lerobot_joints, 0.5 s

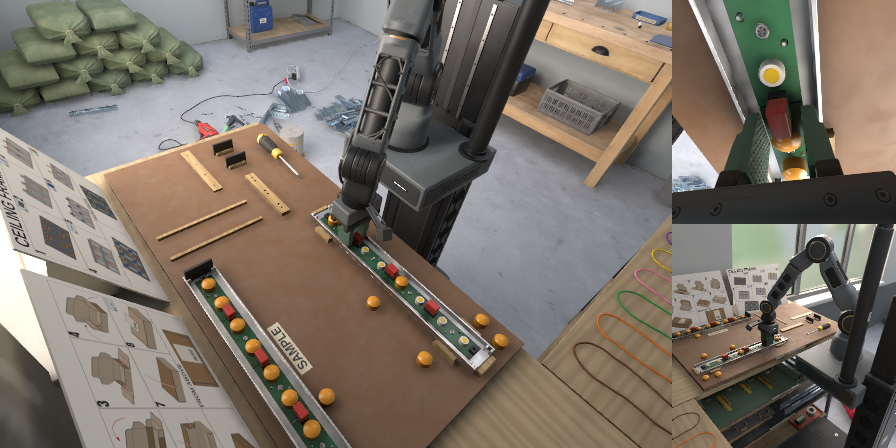R joints -28 28 122 0 30 -62, 394 177 49, 0 0 -100, 100 0 0, 31. Torso joints 540. Base. Camera 850 581 680, -50 -50 -71, -77 64 9
{"j1.pos": -27.9, "j2.pos": 28.4, "j3.pos": 122.0, "j4.pos": 0.0, "j5.pos": 29.8, "j6.pos": -62.3, "grip.pos": 33, "t1.pos": 540.1, "forward.pos": 0.0, "left.pos": 0.0, "turn_left.pos": 0.0}

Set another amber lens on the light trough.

{"j1.pos": -30.7, "j2.pos": 26.9, "j3.pos": 116.2, "j4.pos": 0.0, "j5.pos": 37.0, "j6.pos": -59.5, "grip.pos": 40, "t1.pos": 540.2, "forward.pos": -0.1, "left.pos": 0.0, "turn_left.pos": 0.0}
